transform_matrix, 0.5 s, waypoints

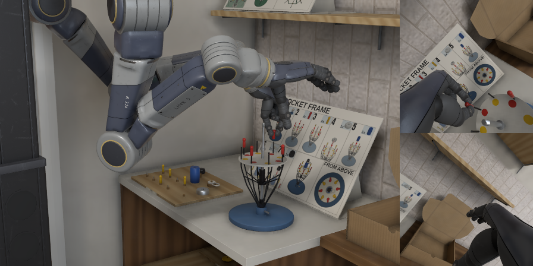R 380 -360 377, 57 -9 -82, 81 -14 57, 96, tips 15 -12 123, 21 106 124, 4 106 125, -13 107 122, -28 104 102. L 589 -71 234, 0 0 -100, -95 31 0, 0, tips 15 -37 124, 16 -55 126, 6 -45 63, -10 -43 56, -22 -42 51. Base. Camera -487 -1110 597, 60 76 -24, 78 -62 0
right matrix: 0.165 0.807 0.567 0.380 0.986 -0.135 -0.094 -0.360 0.001 0.575 -0.818 0.377; gripper: 0.096; thumb: 0.015 -0.012 0.123; index: 0.021 0.106 0.124; middle: 0.004 0.106 0.125; ring: -0.013 0.107 0.122; little: -0.028 0.104 0.102
left matrix: -0.308 -0.951 0.000 0.589 -0.951 0.308 -0.004 -0.071 0.004 -0.002 -1.000 0.234; gripper: 0.000; thumb: 0.015 -0.037 0.124; index: 0.016 -0.055 0.126; middle: 0.006 -0.045 0.063; ring: -0.010 -0.043 0.056; little: -0.022 -0.042 0.051
base: 0.000 0.000 0.000

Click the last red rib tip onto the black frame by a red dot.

right matrix: 0.165 0.807 0.568 0.380 0.986 -0.135 -0.095 -0.360 0.000 0.576 -0.818 0.377
left matrix: -0.308 -0.951 0.000 0.589 -0.951 0.308 -0.004 -0.072 0.004 -0.001 -1.000 0.229; thumb: 0.017 -0.051 0.119; index: 0.018 -0.042 0.121
